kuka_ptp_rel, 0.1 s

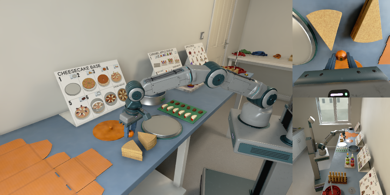R joints -39 63 -11 43 3 71 53, 663 393 38, 13 -5 -99, 34 94 -1, 34. Torso joints 481. Base. Camera 387 1042 544, 27 -87 -42, -95 -31 3

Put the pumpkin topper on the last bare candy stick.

PTP_REL {A1 0.83, A2 -3.14, A3 -0.07, A4 4.54, A5 -0.16, A6 -1.51, A7 -1.38}
GRIP(0.0)
